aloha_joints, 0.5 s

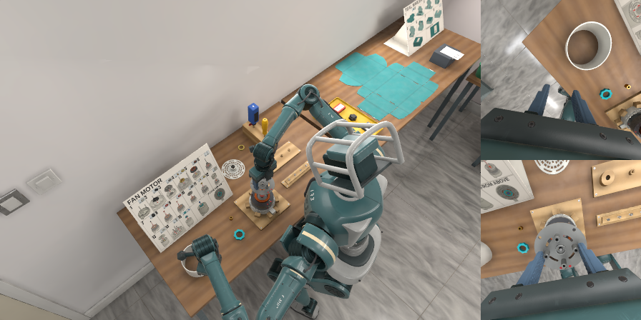R joints 113 13 -98 107 -69 82 105, 347 16 985, 0 0 -100, -25 -97 1, 65. L joints 123 93 -110 122 -85 102 -128, 320 414 961, 0 0 -100, 39 -92 0, 43. Torso joints 337. Base. Camera -11 625 2147, 35 -46 -82, -83 -56 -4
[2.145, 1.628, -1.927, 2.123, -1.483, 1.774, -2.234, 0.39, 1.979, 0.231, -1.713, 1.869, -1.197, 1.423, 1.834, 0.59, 0.337, 0.000, 0.000, 0.000]

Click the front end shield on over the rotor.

[2.145, 1.629, -1.927, 2.124, -1.483, 1.774, -2.233, 0.39, 1.910, 0.219, -1.783, 1.897, -1.290, 1.348, 1.864, 0.51, 0.337, 0.000, 0.000, 0.000]
